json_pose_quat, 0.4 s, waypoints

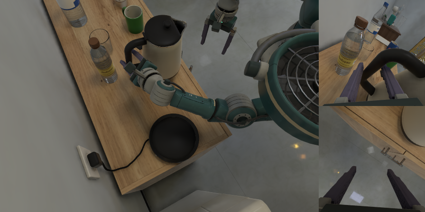R 349 -8 97, -1 10 -100, 96 -28 -4, 80. L 626 177 158, 74 -58 -34, -36 -77 54, 43. Camera 388 533 726, 12 -35 -93, -95 -31 -1
{"right": {"position": [0.349, -0.008, 0.097], "rotation": [0.042, -0.799, -0.599, -0.025], "gripper": 0.080}, "left": {"position": [0.626, 0.177, 0.158], "rotation": [0.342, 0.818, -0.024, 0.462], "gripper": 0.043}}

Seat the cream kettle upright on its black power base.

{"right": {"position": [0.350, -0.007, 0.098]}, "left": {"position": [0.551, 0.294, 0.157], "rotation": [0.257, 0.828, 0.151, 0.475], "gripper": 0.034}}
